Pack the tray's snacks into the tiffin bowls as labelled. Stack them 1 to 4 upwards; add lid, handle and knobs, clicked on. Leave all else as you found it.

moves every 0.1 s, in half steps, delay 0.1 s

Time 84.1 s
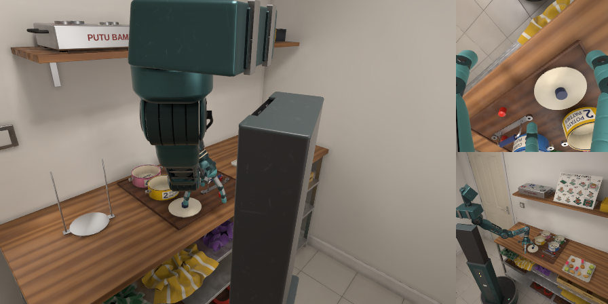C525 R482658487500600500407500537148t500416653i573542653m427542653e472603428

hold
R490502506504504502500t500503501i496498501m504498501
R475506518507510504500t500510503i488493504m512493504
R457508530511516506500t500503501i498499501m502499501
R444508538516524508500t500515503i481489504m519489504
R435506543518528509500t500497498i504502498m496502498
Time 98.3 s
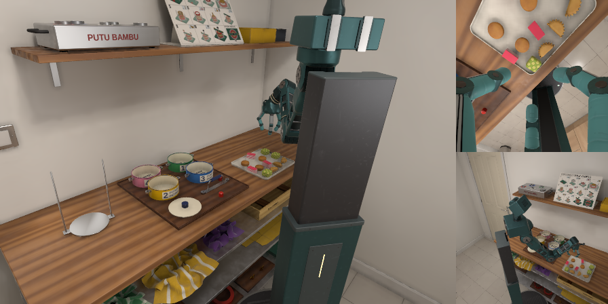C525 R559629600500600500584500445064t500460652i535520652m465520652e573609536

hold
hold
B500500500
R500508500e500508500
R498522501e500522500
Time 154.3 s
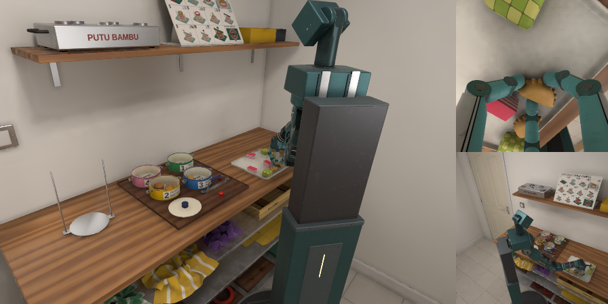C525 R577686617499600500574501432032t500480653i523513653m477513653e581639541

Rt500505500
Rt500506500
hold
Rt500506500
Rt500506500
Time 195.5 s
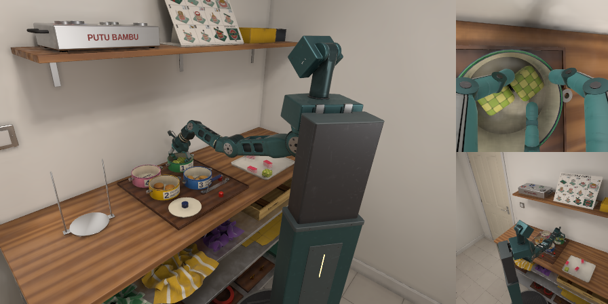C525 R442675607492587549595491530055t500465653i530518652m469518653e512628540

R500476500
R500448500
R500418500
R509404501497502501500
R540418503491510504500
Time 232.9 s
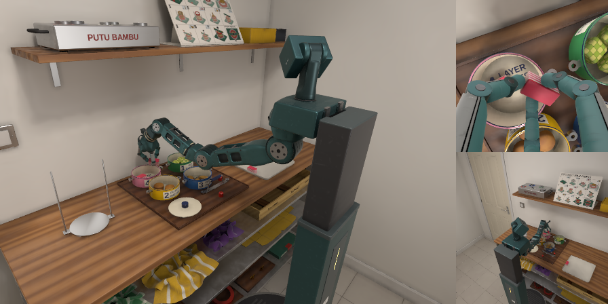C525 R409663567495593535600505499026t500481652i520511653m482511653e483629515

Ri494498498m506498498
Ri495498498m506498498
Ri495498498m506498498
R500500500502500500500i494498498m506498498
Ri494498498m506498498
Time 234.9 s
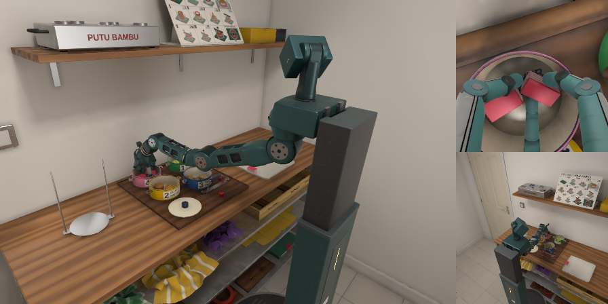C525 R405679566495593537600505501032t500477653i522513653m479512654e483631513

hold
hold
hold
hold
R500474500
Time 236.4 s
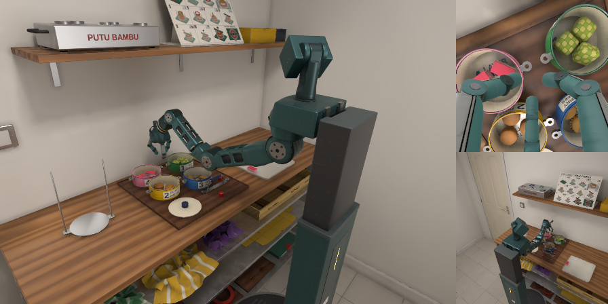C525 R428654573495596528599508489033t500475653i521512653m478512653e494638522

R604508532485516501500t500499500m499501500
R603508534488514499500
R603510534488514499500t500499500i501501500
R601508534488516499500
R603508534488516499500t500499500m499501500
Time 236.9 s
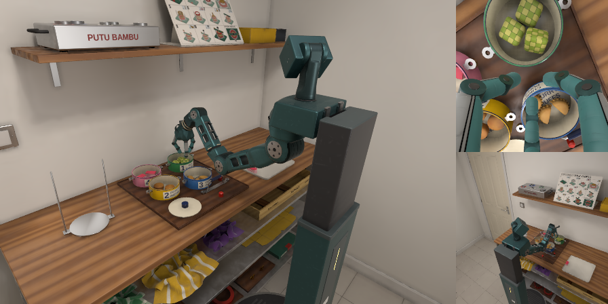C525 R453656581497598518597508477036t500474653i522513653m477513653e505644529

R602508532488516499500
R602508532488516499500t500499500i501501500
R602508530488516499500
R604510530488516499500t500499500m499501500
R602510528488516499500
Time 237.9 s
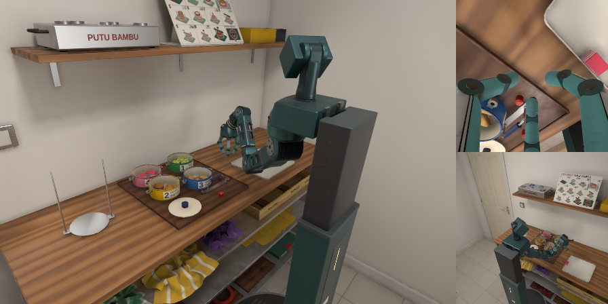C525 R512663596499600499584500445042t500471653i525514653m475514653e539651540

R601530507500518498500
R596532502502518498500
R574526497504514499500
R552520497504510499500
R527512498
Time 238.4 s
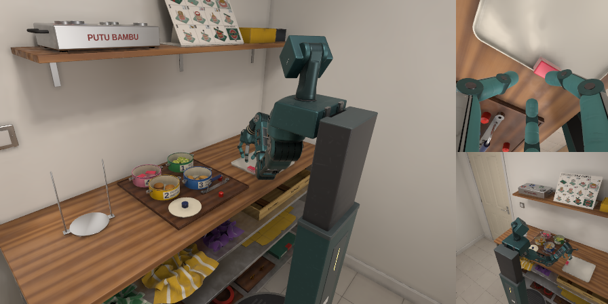C525 R536670597500600500575500433042t500471653i525515653m474515653e551657536

hold
hold
hold
R500516498
R501534496
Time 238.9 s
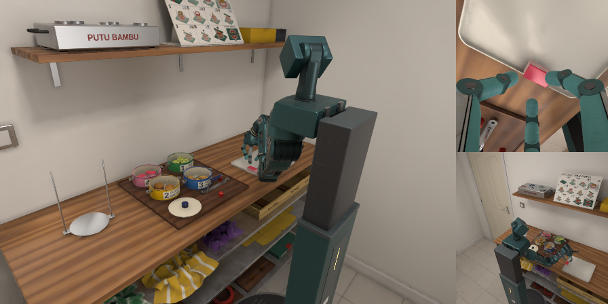C525 R538671597500600500574500433042t500470653i525515653m474515653e551658535

R500544498
R500542500
R500538500
R500532500
R500518498
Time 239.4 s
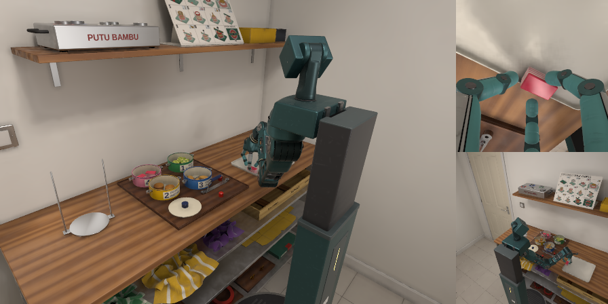C525 R538681597500600500574500433042t500470653i525515653m474515653e552662531

hold
R500500500
Rt500504500i497498500m503498500
Rt500506500i495497500m505497500
hold
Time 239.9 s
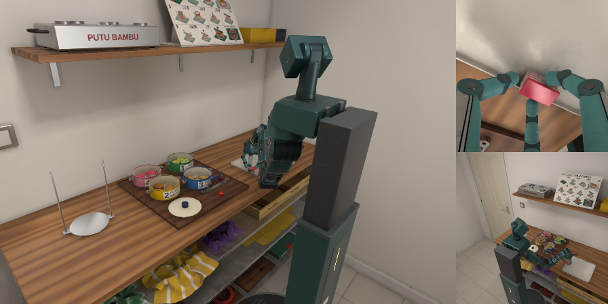C525 R538684596500600500574500433039t500472653i524514653m475514653e552663530

Rt500506500i495497500m505497500
Rt500506500i497498500m505497500
Rt500506499i499499499m501499499
Rt500502499i495497498m504498498
Rt500503498i493496497m506497497
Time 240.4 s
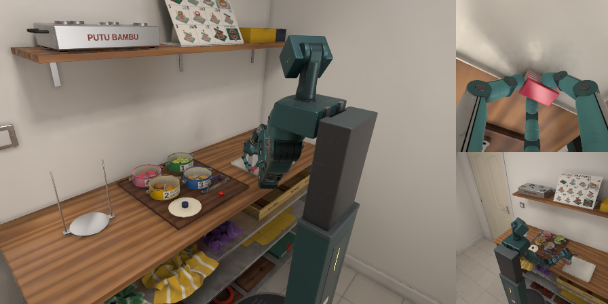C525 R538684596500600500574500433029t500480653i521512653m479512653e552663530

Rm507496497
Rm506497498
hold
Rm505498498
hold
R500496500m505498498
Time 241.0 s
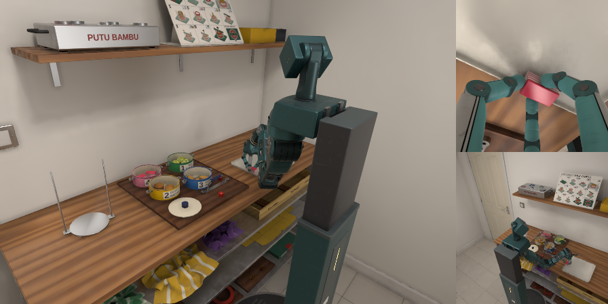C525 R538684596500600500574500433027t500480652i519511653m481511652e552663530

R500474500
R498448500
R493422505502500502500
R480408506501498504500
R450420504501496506500
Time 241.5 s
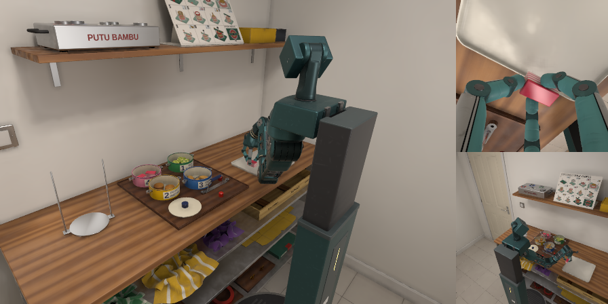C525 R536668597498600501574502433027t500480652i519511653m481511652e551656537

R418446499500492508500
R397466493499488506500
R393478485497486503500
R394486478497486503500
R395492474498486502500
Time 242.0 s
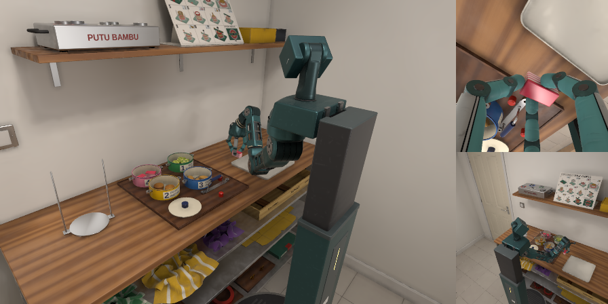C525 R513659595494600500580505440027t500480652i519511653m481511652e541651540

R396494472496486501500
R394496469496486501500
R394498467498486502500
R397500466498486502500
R397502464498486502500
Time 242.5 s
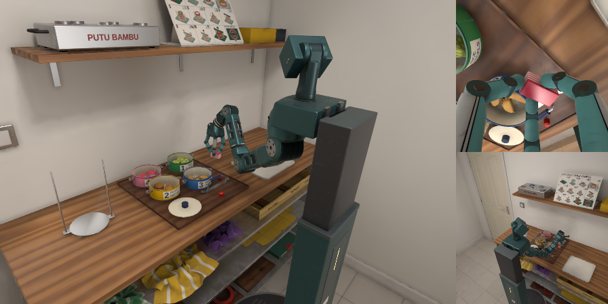C525 R482658586494600495588503452027t500480652i519511653m481511652e522647537

R399502464498486502500
R398502462500488502500
R398504460500488502500
R399504458499486504500
R400504460499486504500
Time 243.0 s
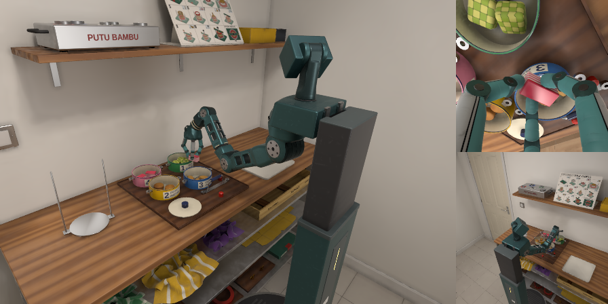C525 R457659576494600493592503462027t500480652i519511653m481511652e510644533

R400506458499488504500
R400506458501488504500
R400506458501488504500
R400506458501488504500
R402508459501488506500
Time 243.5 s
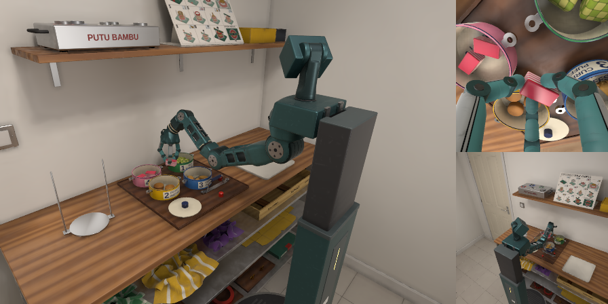C525 R430661565492599492596506473027t500480652i519511653m481511652e496636527

R406508462501488506500
R423506469501490504500
R445504480502494502500
R471502492
R490498498500498502500
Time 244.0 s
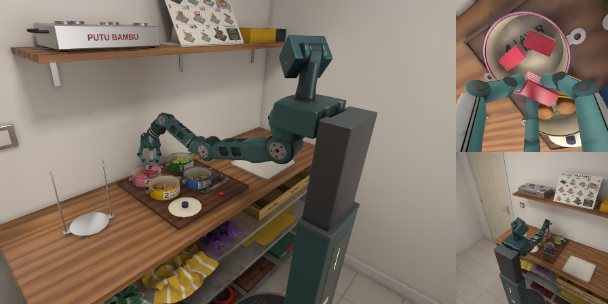C525 R409663557490599492598508482027t500480652i519511653m481511652e485622522

hold
hold
R502500500
hold
R502508500
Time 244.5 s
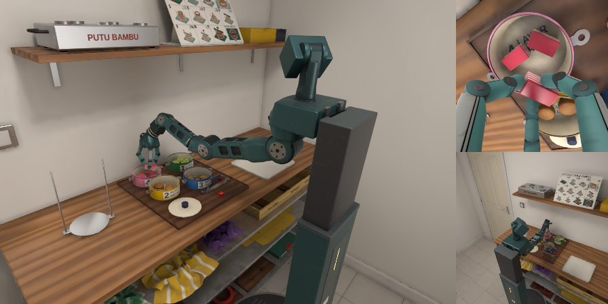C525 R409663557490599491598509482027t500480652i519511653m481511652e485622522

R502524502
R501538504
R500546502
R500546500
R500538500
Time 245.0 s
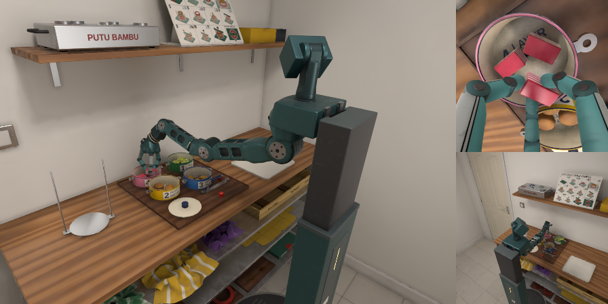C525 R410672557490599491598509482027t500480652i519511653m481511652e486625521

R500526500t500501499i497499499m502499499
R500514500t500499500i499500500m501500500
Ri501501500m499501500
Rt500498500i502501500m498501500
Rt500498500i502501500m498501500
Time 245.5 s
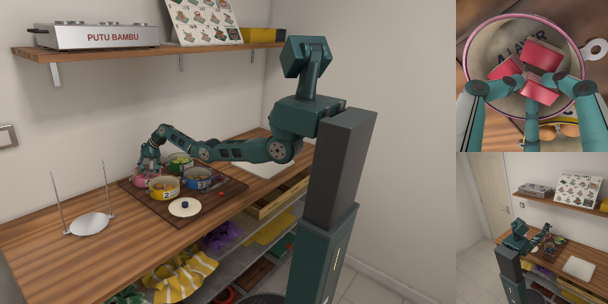C525 R409676558489599491598509482029t500479652i520512653m480512653e486626521

Rt500498500m498501500
Rm498501500
hold
Rm498501500
Rm497501500
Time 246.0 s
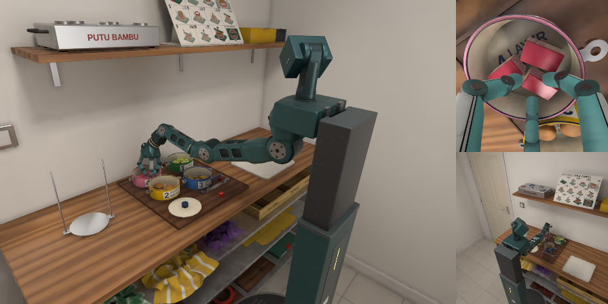C525 R409676558489599491598509482032t500477652i522513653m479512652e486626521

hold
hold
hold
hold
hold
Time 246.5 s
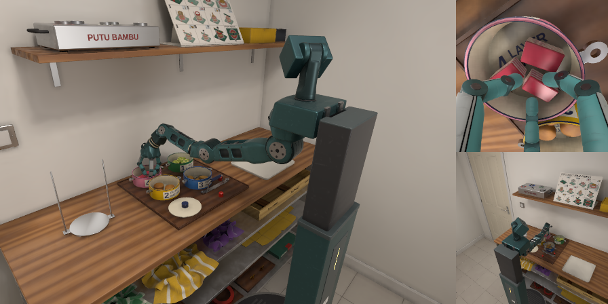C525 R409676557489599491598509482034t500477652i522513653m477513652e486626521

Rm500500501
Rm501500500
R500492500
R500468500t500499500
R500438500m501499500
R500412500502500500500i500500499
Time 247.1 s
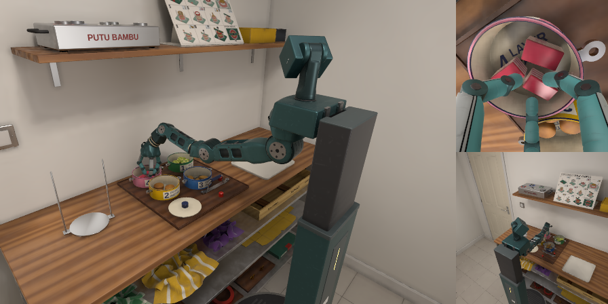C525 R409672557489599491598509482034t500476652i522513653m477513652e486625522

R502406502502498500500t500496500i502501499m499501500
R503436503504496501500
R507470508504496501500t500496500i503502500m497502500
R507492508502496500500t500497500i503502500m497502500
R505496507t500496500i504502500m496502500
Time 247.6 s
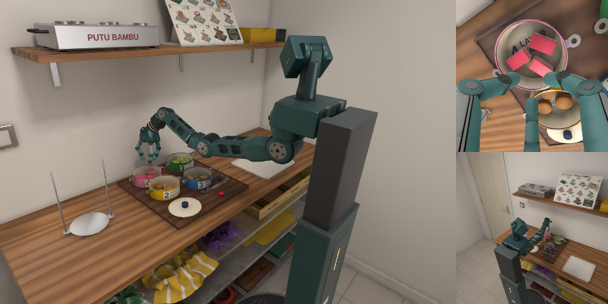C525 R410655559489599494598510485039t500472652i524514652m476514652e485620523

R505500507502498500500t500496500i504502500m496502500
R507500508502498500500t500496500
R507500508502498500500t500496500i504502500m496502500
R507500508502496500500t500496500i504502500
R508502510502496500500t500495500i505503500m495503500
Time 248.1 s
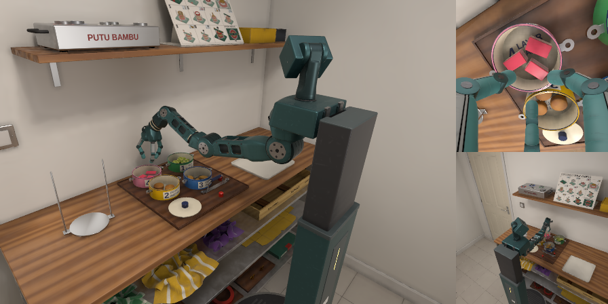C525 R412655561488599495599511487051t500466652i529517652m471517652e486621524

R508504510504498501500t500497500
R508502510504498501500t500495500i505503500m495503500
R510502510502496500500i503502500
R510502512502496500500t500495500i504503500m495503500
R510504512504496501500m497502500
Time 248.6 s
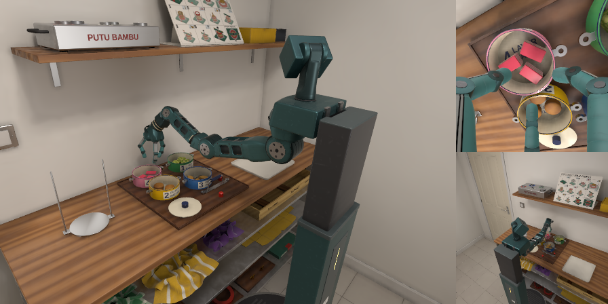C525 R414656563488599497599512491065t500459652i535520652m465520652e488622525

R510502512t500495500i505503500m495503500
R512502513502496500500i503502500m497502500
R511502515504496501500t500494500i505503500m495503500
R511504515504496501500t500497500i503502500m497502500
R511504515504496501500t500495500i505503500m495503500
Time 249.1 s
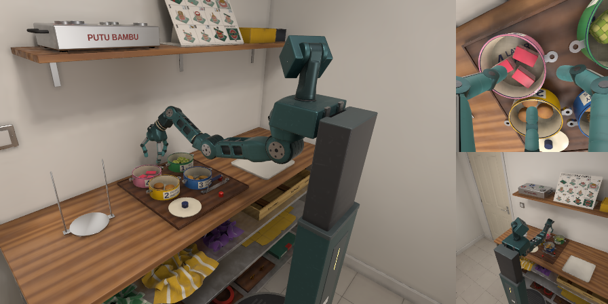C525 R417656567487599500599513494076t500454652i540523652m460523652e489624526

R511504515504496501500t500497500i503502500m497502500
R513504515504494501500t500494500i505503500m495503500
R513502515504494501500t500497500i503502500m497501500
R513502517504496501500t500494500i505503500m495503500
R513504517504496501500t500497500i503502500m497502500
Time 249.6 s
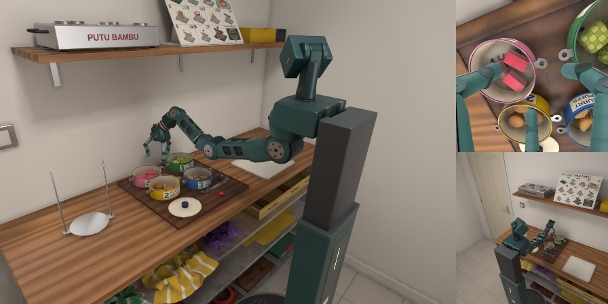C525 R420657571486599503599514500090t500447652i546527652m454527652e492626528

R513504517504494501500t500494500i505503500m495503500
R513504515504494501500t500497500i503502500m497501500
R515504517506494501500t500494500i505503500m495503500
R515504517506494501500t500498500i503501500m497501500
R515502517504496501500t500494500i505503500m494503500
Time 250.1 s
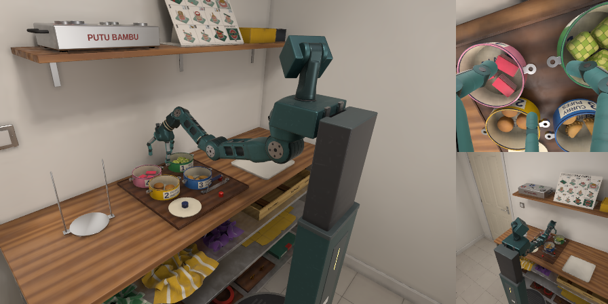C525 R424659576485599507599515506103t500440652i552530653m448530652e495627530

R515502517504496499500t500498500i502501500m498501500
R515502517506494499500t500494500i506503500m494503500
R513504517506494501500t500499500i502501500m499501500
R514504519504494501500t500493500i506503500m494503500
R514504519504494501500t500498500i501501500m499501500
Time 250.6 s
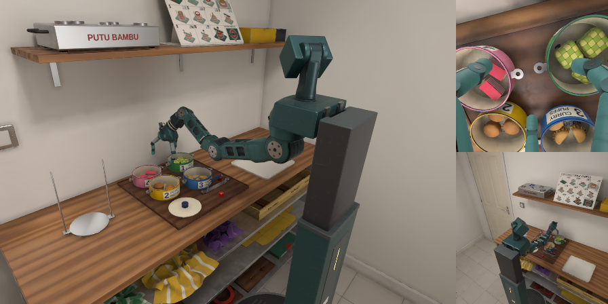C525 R428659581484598511598515511115t500435652i557533653m443533653e497628532

R514502519506494501500t500493500i506503500m494503500
R515504517506494499500t500499500i502501500m498501500
R517504518504494499500t500494500i506504500m494504500
R517504518504494501500t500499500i502501500m498501500
R514504519506496501500t500493500i506503500m494503500
